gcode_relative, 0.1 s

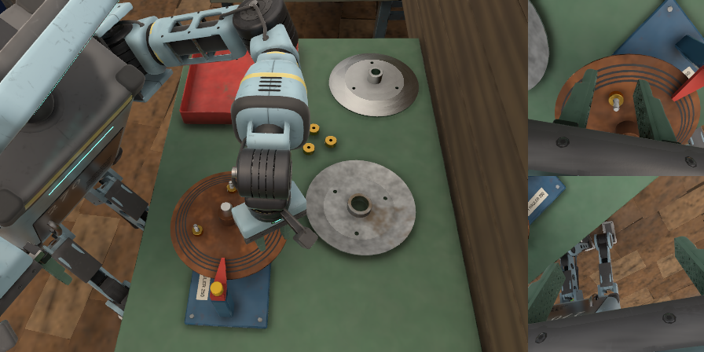R 354 -247 356, 0 0 -100, 0 -100 0, 110. L 532 59 186, 1 0 -100, -55 -83 -1, 38. Base. Camera 712 -210 882, -31 45 -84, 87 49 -6

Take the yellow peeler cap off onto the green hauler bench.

T2 G91 G1 X-10.3 Y-24.9 Z-0.5 A-0.2 B-0.2 C-1.8 S37.8
